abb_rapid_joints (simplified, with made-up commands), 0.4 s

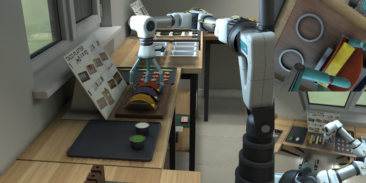R joints 94 74 -84 113 -89 94 135, 441 -320 40, 0 0 -100, 11 99 0, 120, tips 0 53 154, 63 38 200, -62 37 200. Torso joints 278. Camera 385 1229 614, 6 -93 -36, -100 -5 -4
MoveAbsJ [93.9,74.4,-83.6,113.2,-88.7,94.5,134.9], v10, fine, tool0;
g_MoveTo 120.0;
Set_thumb [0.0,52.9,154.4];
Set_index [63.3,37.7,199.6];
Set_middle [-62.4,37.3,199.6];
Set_torso [277.6];

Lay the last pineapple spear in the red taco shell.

g_MoveTo 125.9;
Set_thumb [0.0,53.0,154.2];
Set_index [68.1,40.1,199.7];
Set_middle [-65.4,39.3,199.6];
